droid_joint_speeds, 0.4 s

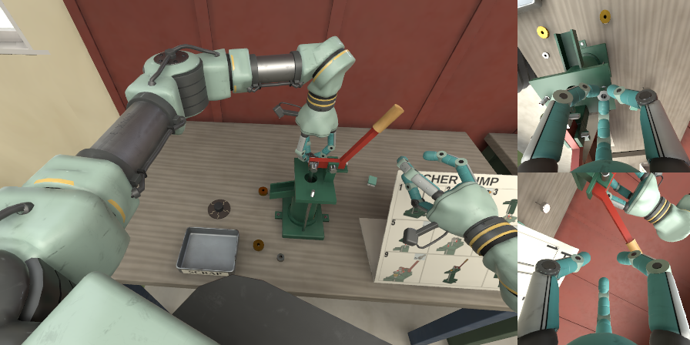R joints 71 55 -93 132 -7 -45 104, 532 -90 315, 77 63 -12, 9 7 99, 46, tips 0 -31 147, 27 15 146, -27 16 146. L joints 88 23 -89 77 -127 109 59, 581 123 216, 0 0 -100, 76 65 0, 14, tips 0 14 146, 13 -7 145, -14 -8 146. Torso joints 460. Base. Head 26 48. Camera 98 33 674, 60 29 -75, 44 -90 0

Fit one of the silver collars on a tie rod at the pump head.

[0.00, 0.00, 0.00, 0.00, 0.00, 0.00, 0.00, 0.67, 0.000, 0.000, 0.000, 0.000, 0.000, 0.000, 0.000, 0.000, 0.000, -0.06, 0.00, 0.00, 0.00, -0.02, -0.05, 0.03, 0.89, 0.000, 0.019, 0.007, 0.023, -0.013, 0.011, -0.030, -0.016, 0.013, 0.000, 0.000, 0.000, 0.000, 0.00, 0.00]
